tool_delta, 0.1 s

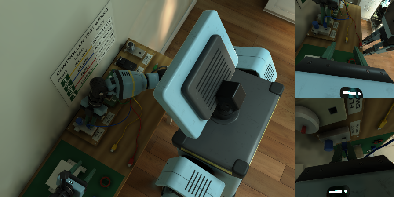R -259 1341 432, -29 82 -50, 86 -1 -50, 17. L -245 1265 218, 42 53 74, 87 0 -49, 56. Base. Camera 1421, 1 92 38, 100 -1 0

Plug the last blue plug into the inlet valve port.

R503500504500500500483 L500500500 B500500500
